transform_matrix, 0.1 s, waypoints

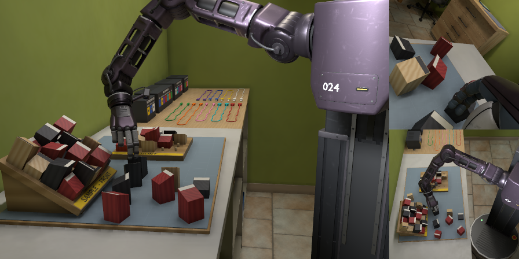R 328 -456 104, 0 0 -100, 51 86 0, 48, tips 13 9 104, 20 69 105, 6 69 106, -8 34 55, -18 33 50. Base. Camera 877 276 393, -71 -66 -25, -67 74 -2
matrix: -0.863 0.506 -0.001 0.328 0.506 0.863 0.002 -0.456 0.002 0.001 -1.000 0.104; gripper: 0.048; thumb: 0.013 0.009 0.104; index: 0.020 0.069 0.105; middle: 0.006 0.069 0.106; ring: -0.008 0.034 0.055; little: -0.018 0.033 0.050
base: 0.000 0.000 0.000

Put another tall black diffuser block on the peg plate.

matrix: -0.863 0.506 -0.002 0.327 0.506 0.863 0.002 -0.456 0.003 0.001 -1.000 0.082; thumb: 0.013 0.008 0.104; index: 0.020 0.070 0.105; little: -0.018 0.032 0.050
base: 0.001 0.000 -0.001
